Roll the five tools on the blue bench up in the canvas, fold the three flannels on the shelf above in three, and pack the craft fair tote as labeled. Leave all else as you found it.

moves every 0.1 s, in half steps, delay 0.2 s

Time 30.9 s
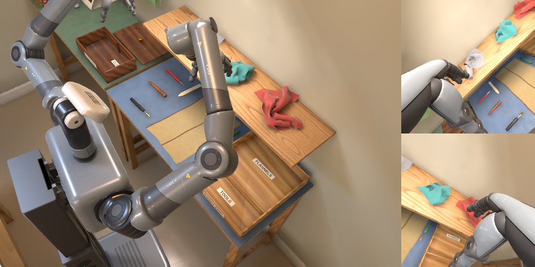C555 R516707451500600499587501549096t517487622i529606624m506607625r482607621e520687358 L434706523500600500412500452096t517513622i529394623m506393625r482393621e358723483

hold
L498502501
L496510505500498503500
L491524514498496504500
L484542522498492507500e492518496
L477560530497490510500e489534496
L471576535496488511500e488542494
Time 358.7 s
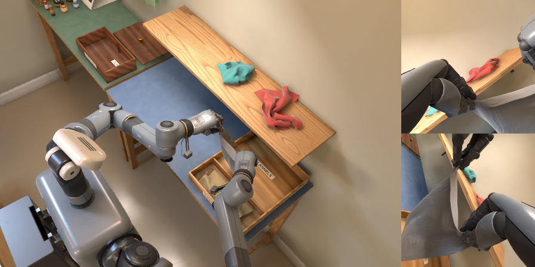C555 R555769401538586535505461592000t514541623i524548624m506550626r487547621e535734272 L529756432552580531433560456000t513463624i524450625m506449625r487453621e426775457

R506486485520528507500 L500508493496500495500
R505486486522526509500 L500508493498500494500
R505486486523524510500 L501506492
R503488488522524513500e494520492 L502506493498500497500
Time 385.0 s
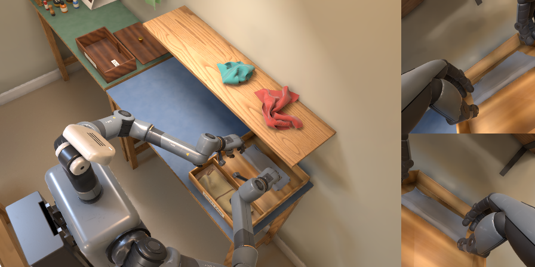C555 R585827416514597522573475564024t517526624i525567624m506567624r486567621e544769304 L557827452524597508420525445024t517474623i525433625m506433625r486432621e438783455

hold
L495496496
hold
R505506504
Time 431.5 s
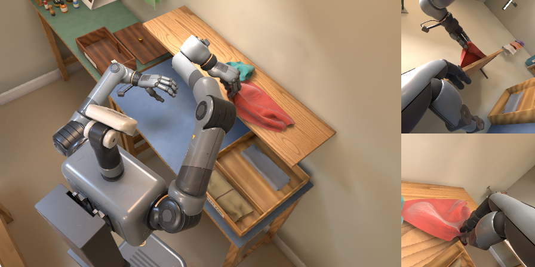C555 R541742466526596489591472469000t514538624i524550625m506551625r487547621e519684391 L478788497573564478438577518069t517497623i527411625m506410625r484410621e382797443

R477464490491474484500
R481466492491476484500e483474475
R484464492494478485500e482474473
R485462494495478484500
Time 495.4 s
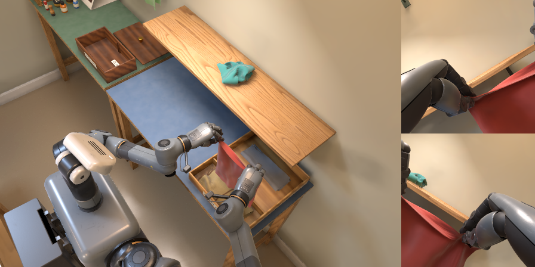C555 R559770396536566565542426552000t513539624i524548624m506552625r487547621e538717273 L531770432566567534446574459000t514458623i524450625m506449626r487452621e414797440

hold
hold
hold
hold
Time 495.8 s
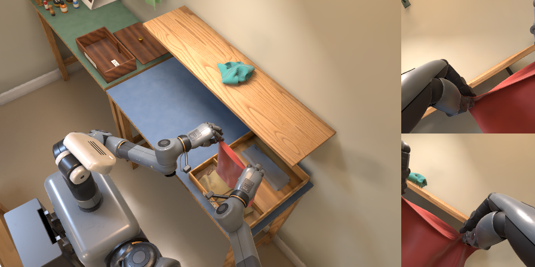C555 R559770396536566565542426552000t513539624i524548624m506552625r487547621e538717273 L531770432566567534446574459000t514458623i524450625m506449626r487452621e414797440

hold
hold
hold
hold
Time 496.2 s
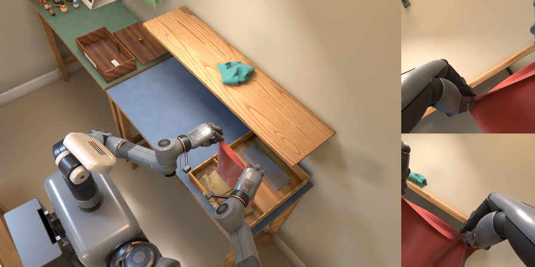C555 R559770396536566565542426552000t513539624i524548624m506552625r487547621e538717273 L531770432566567534446574459000t514458623i524450625m506449626r487452621e414797440

hold
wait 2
R504506499 L502506503
R506514501502502499500 L502512503502500496500
R506524501505502496500 L502522503504500495500
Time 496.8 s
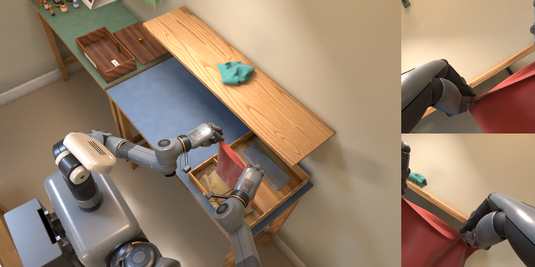C555 R559770396536566565542426552000t513539624i524548624m506552625r487547621e538717273 L531770432566567534446574459000t514458623i524450625m506449626r487452621e414797440

R505530504505500496500 L505530504504498495500
R509532506505500496500 L509532506504498495500
R510532507506500495500 L510532507505500494500
R516532511506500495500 L514532509505500494500
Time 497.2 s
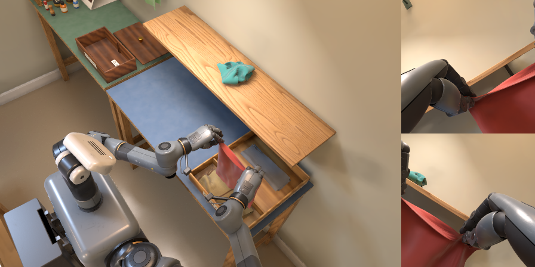C555 R560774397538564567541424550000t513539624i524548624m506552625r487547621e540720275 L532774432568564536449576461000t514458623i524451625m506449626r487452621e412798439

R519530515506500495500 L519530515505500494500
R522526519506500495500 L523528517505500494500e501498502
R523526517506500495500 L525528519504500492500e504496502
R526524518506500495500 L526526521502500493500
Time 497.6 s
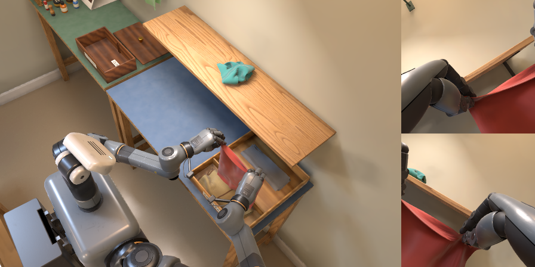C555 R563781400540559570538420546000t513539624i524547624m506552625r487547621e544726282 L536781435571559538453580464000t514458623i524451625m506449626r487452621e410799437

R526526521506500495500e512520536 L526526521504500495500
R526526521505500496500e511518537 L527526519505500494500
R526526521505500496500 L527526519505500494500
R527524519 L526524521
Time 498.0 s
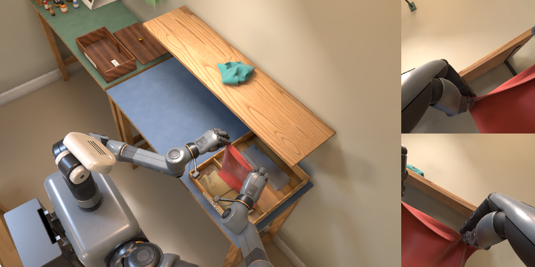C555 R568786404542555572535417542000t513539624i524547624m506552625r487547621e546729287 L541786439573555540456583466000t514458623i524451625m506449626r487452621e411799437

R527522519 L526524521
R526520521502500499500 L526522521
R526520521 L527522519
R526520521 L527520519
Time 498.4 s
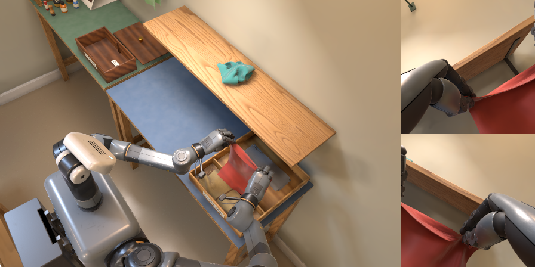C555 R575792409543552574534415540000t513539624i524547624m506552625r487547621e548735295 L547792444575552541459585468000t514458623i524451625m506449626r487452621e416799437

R526522521497500500500 L526520521
R526522521e500526517 L526522521
R527520519498500501500 L526520521
R526520518 L526518521498500501500
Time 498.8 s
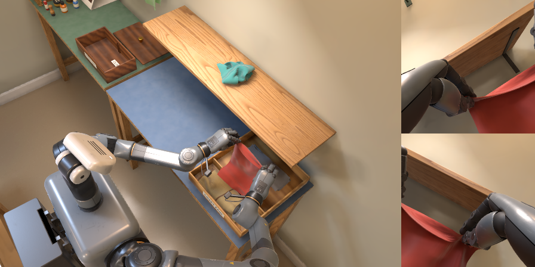C555 R581796413543552574533415541000t513539624i524547624m506552625r487547621e549739300 L553797448575552541459585467000t514458623i524451625m506449626r487452621e421799437

R526514521 L525518519e522488506
R523514517498502501500 L523516517498502501500
R520512517 L522512519500502503500
R520512517498500501500 L520510517500500503500
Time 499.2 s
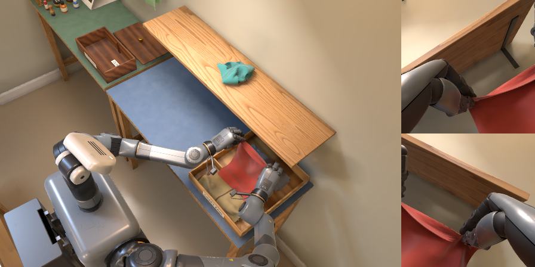C555 R586800417543553573534415541000t513539624i524547624m506552625r487547621e549742303 L558800452574553541458585467000t514458623i524451625m506449626r487452621e424798438

R523510517498500501500 L523510517
R523510517497500502500 L525510516498500501500
R523510517e496522508 L523510517497500502500
R519506518e494538499 L519510515
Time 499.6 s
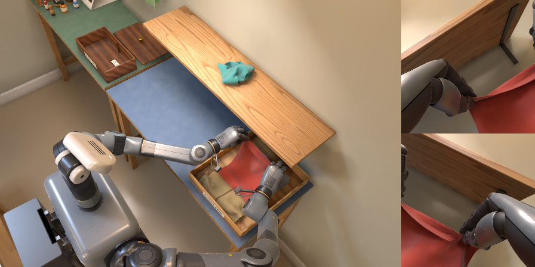C555 R591803421543554573535416542000t513539624i524547624m506552625r487547621e548745308 L563803456574554540457584467000t514458623i524451625m506449626r487452621e429796438

R516508511498500501500e495540496 L515508514500500503500
R511504504e495526494 L510504507
R506502501e498516497
L500500500
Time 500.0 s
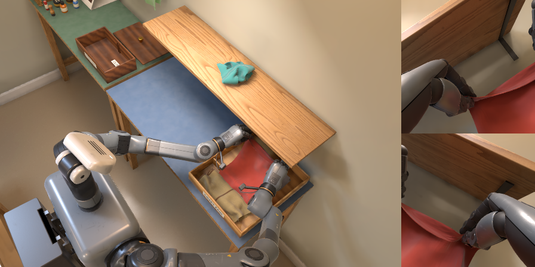C555 R595805425542556572536417543000t513539624i524547624m506552625r487547621e547751309 L567805460573556540456583465000t514458623i524451625m506449626r487452621e433794438

hold
hold
hold
R500500500 L500500500
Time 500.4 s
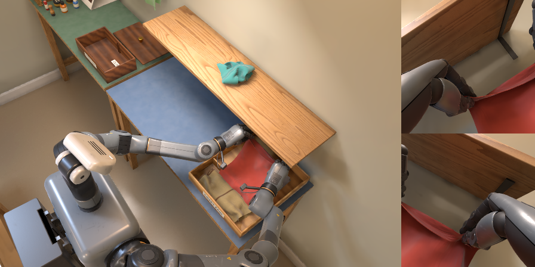C555 R596805425542556572536417543000t513539624i524547624m506552625r487547621e547753308 L568805460573556539455583466000t514458623i524451625m506449626r487452621e434794438

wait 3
R501502502498504501500 L501502502498500501500
R501506502497506502500 L501506502497500502500
R502510503494510505500 L502510503496500505500
R504514505492512506500 L505514504496500508500
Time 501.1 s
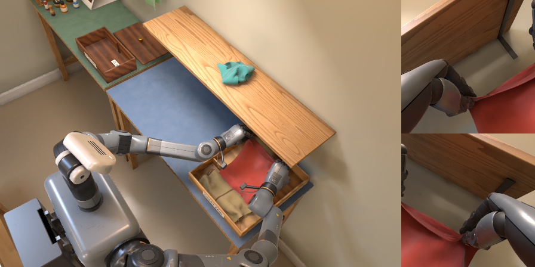C555 R596806425543557571537418543000t513539624i524547624m506552625r487547621e547754309 L568806460573557539455582465000t514458623i524451625m506449626r487452621e434794438

R504514505492512506500 L506514505494500509500
R504514505494512505500 L506514505493500508500
R506512505495510506500 L506512505495500506500
R508508507496506505500 L508508507496500505500
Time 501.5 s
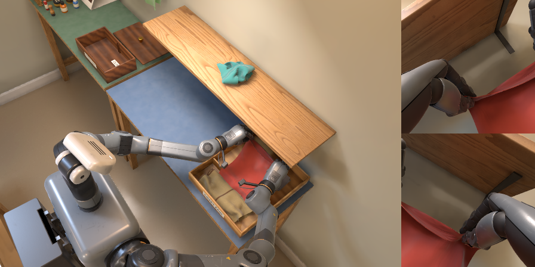C555 R597809426546562564544422544000t513539624i524548624m506552625r487547621e546756309 L569809461569562537450578462000t514458623i524451625m506449626r487452621e435794438

R512504509495504504500 L509504508496500505500
R510502510495502504500 L510504510496500505500
R509502508495500504500 L512504509496500505500
R510502507 L510502507498500504500
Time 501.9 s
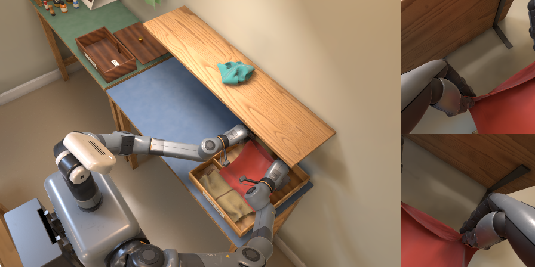C555 R599811428546566559549426545000t513539624i524548624m506552625r487547621e546757312 L571811463567566534447574459000t514458623i524451625m506449626r487452621e438793437

R509502506497500502500 L508502507498500504500
R506502505 L506502505
R505500504498500501500 L505500504
R502500503 L502500503498500501500
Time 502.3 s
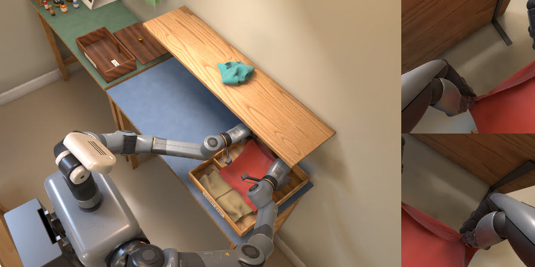C555 R601811429544569558551428547000t513539624i524548624m506552625r487547621e546757313 L573811464565569533445572458000t514458623i524451625m506449626r487452621e440793437

hold
hold
hold
hold
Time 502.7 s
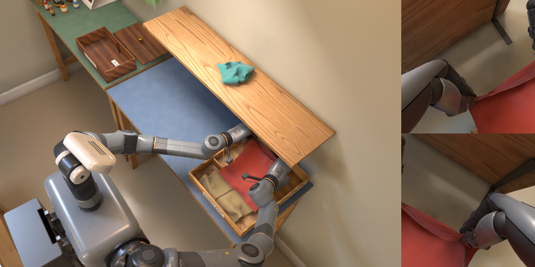C555 R601811429544569557551428547000t513539624i524548624m506552625r487547621e546757314 L574812465565569533444572458000t514458623i524451625m506449626r487452621e440792437

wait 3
R503504500498500501500 L501502502
R505506504497502502500 L504506505500500503500
R508510507498506504500 L508510507498500504500
R510512510498508504500 L510514507498500504500
R510514510497506502500 L510514510498498504500
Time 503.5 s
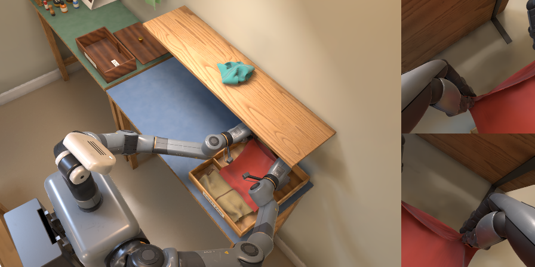C555 R602812430544570556552429548000t513539624i524548624m506552625r487547621e545757315 L574812465564570532444571458000t514458623i524451625m506449626r487452621e441792437

R510512510497506502500 L511512512498498504500
R510512507497504502500 L512510509498500504500
R510510507497504502500 L510510507498500504500
R510508510497502502500 L512508509498500504500
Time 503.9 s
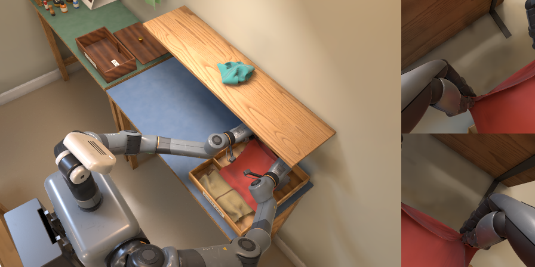C555 R604815432545572553556432547000t513539624i524548624m506552625r487547621e544760319 L577816467561572532442569456000t514458623i524450625m506449626r487452621e444791436

R512506509e495498519 L512506509
R512504509498500501500 L509506508498500501500
R510504507 L509506508498500501500
R508504507498500501500 L509504508500500503500
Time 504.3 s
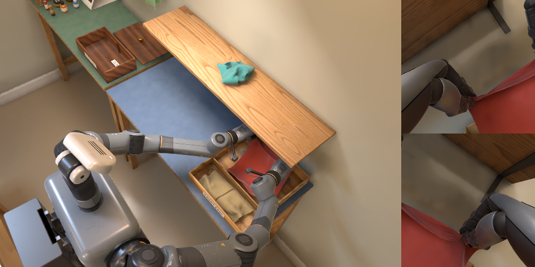C555 R607817434544574551558433547000t513539624i524548624m506552625r487547621e543760323 L579817469560574531440567455000t514458623i524450625m506449626r487452621e448789435

R506504505498500501500 L508502507500500503500
R505502504498500501500 L505502504
hold
L500500500
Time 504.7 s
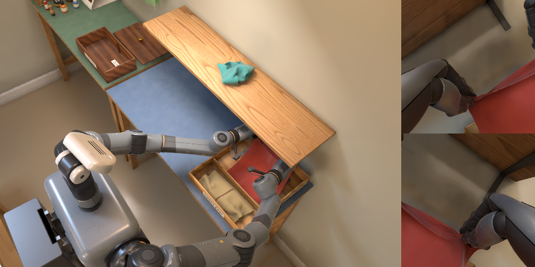C555 R609818435543575550558434548000t513539624i524548624m506552625r487547621e542761326 L581818470559575530439566455000t514458623i524450625m506449626r487452621e450788435

hold
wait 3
R499496498 L499496498
R499490498502500499500 L496490498502500499500
R498484497503500498500 L496484498502500496500
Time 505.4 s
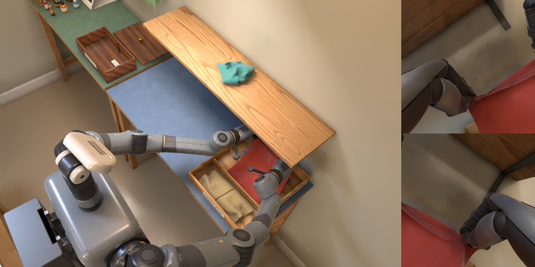C555 R609818435543575550558435548000t513539624i524548624m506552625r487547621e541761326 L581818470559575530439566455000t514458623i524450625m506449626r487452621e451787435

R495480496505500496500 L495480496502500496500
R492478493505500496500 L492480496502500496500e487500512
R490480493504500495500 L490480493504500495500
R483480488504500495500 L483482488504500495500
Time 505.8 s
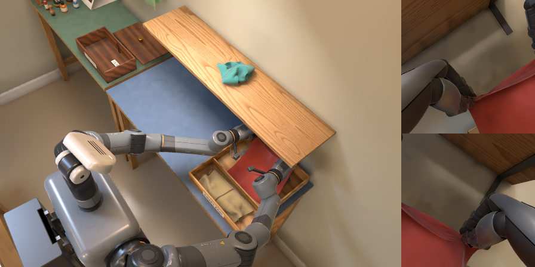C555 R608815435545573552557432547000t513539624i524548624m506552625r487547621e542760324 L580815470561573531441568456000t514458623i524450625m506449626r487452621e449788435

R477482483505500496500 L477482483502500496500
R473484478503500498500e511484464 L473482478502500496500
R472486476503500498500e511484472 L469486476502500496500
R469486476504500495500 L469486476502500496500
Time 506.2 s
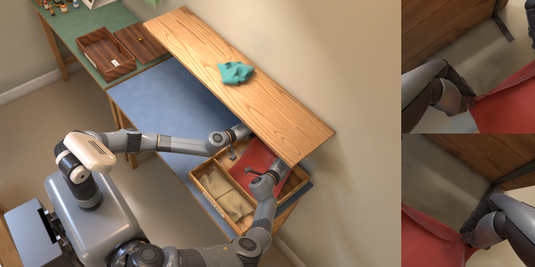C555 R604811432547570554555429545000t513539624i524548624m506552625r487547621e544758319 L576811467563571532443570458000t514458623i524451625m506449626r487452621e444790437

R467486477 L469486476502500496500
R469492476 L469492476
R469498476 L468500474
R469510476498500504500 L469508476498500504500
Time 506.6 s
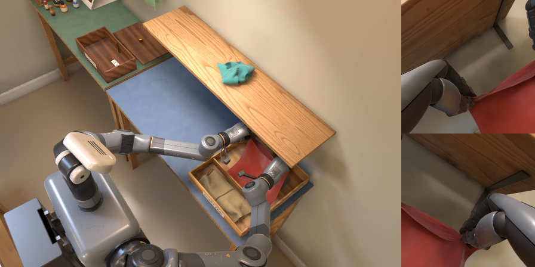C555 R597808426549568555553427543000t513539624i524548624m506552625r487547621e547755310 L569808461565568533445573459000t514458623i524451625m506449626r487452621e435794438

R470518477495500506500e503492480 L470516477498500507500e475506504
R471522479493500508500 L471524479494500509500e477506503
R471524479492500506500 L471526479494498509500e477508500
R470528477492500506500 L470526477494498509500
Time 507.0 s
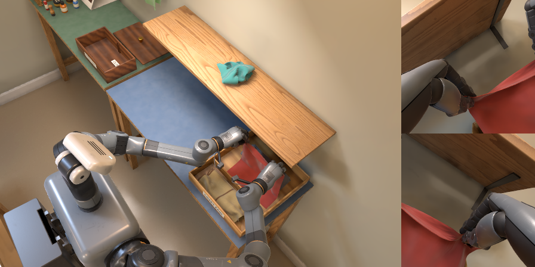C555 R591810421547571553555430545000t513539624i524548624m506552625r487547621e547754306 L563810456563571532443570458000t514458623i524451625m506449626r487452621e431795438

R472526476492498509500 L472524476494500509500
R472524476492498509500 L472524476493500510500
R473524478492500509500 L471524479493500510500
R474524479492500509500 L474522482494500509500
